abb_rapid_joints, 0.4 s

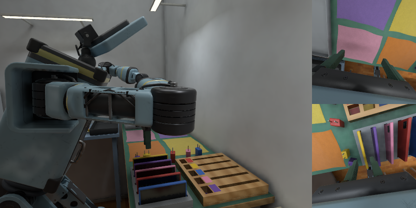R joints 112 36 -86 135 -92 94 -82, 335 -115 927, 0 1 -100, 1 -100 -1, 36. L joints 5 115 20 125 107 -74 42, 387 373 983, 0 0 -100, 0 -100 0, 110. Torso joints 406. Base. Camera 242 -774 1176, 20 97 -13, 98 -20 -3
T_ROB_R: MoveAbsJ [111.6,36.0,-85.6,134.7,-92.1,93.6,-82.2], vmax, fine, tool0;
T_ROB_R: g_MoveTo 35.8;
T_ROB_L: MoveAbsJ [4.9,115.1,19.9,125.0,107.4,-73.9,41.5], vmax, fine, tool0;
T_ROB_L: g_MoveTo 110.0;
Set_torso [406.5];
Set_base [0.0,0.0,0.0];

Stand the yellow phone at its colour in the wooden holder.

T_ROB_R: MoveAbsJ [109.3,36.4,-87.5,134.7,-95.7,92.6,-82.7], vmax, fine, tool0;
Set_base [-0.1,-0.1,0.0];
